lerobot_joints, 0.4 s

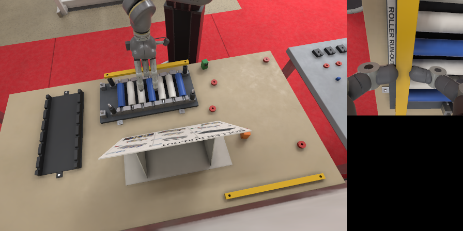R joints -18 30 -20 136 23 14 -57, 452 -23 949, 9 -7 -99, 88 48 5, 13, tips 0 -21 157, 30 100 174, 0 15 159, -30 94 176. Torso joints 881. Base. Camera 927 284 1594, -41 -16 -90, -31 95 -3
{"j1.pos": -17.7, "j2.pos": 29.6, "j3.pos": -19.6, "j4.pos": 135.5, "j5.pos": 23.3, "j6.pos": 14.2, "j7.pos": -57.3, "grip.pos": 9, "thumb_x.pos": 0.0, "thumb_y.pos": -21.3, "thumb_z.pos": 156.8, "index_x.pos": 30.3, "index_y.pos": 100.0, "index_z.pos": 174.5, "middle_x.pos": 0.0, "middle_y.pos": 15.3, "middle_z.pos": 159.4, "ring_x.pos": -30.3, "ring_y.pos": 94.3, "ring_z.pos": 176.0, "t1.pos": 880.8, "forward.pos": 0.0, "left.pos": 0.0, "turn_left.pos": 0.0}

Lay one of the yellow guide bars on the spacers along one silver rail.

{"j1.pos": -15.5, "j2.pos": 31.3, "j3.pos": -17.2, "j4.pos": 135.2, "j5.pos": 24.7, "j6.pos": 12.0, "j7.pos": -57.7, "grip.pos": 0, "thumb_x.pos": 0.0, "thumb_y.pos": -8.0, "thumb_z.pos": 150.0, "index_x.pos": 30.3, "index_y.pos": 99.7, "index_z.pos": 174.6, "middle_x.pos": 0.0, "middle_y.pos": -6.0, "middle_z.pos": 147.0, "ring_x.pos": -30.3, "ring_y.pos": 94.9, "ring_z.pos": 175.9, "t1.pos": 880.9, "forward.pos": 0.1, "left.pos": 0.0, "turn_left.pos": 0.0}
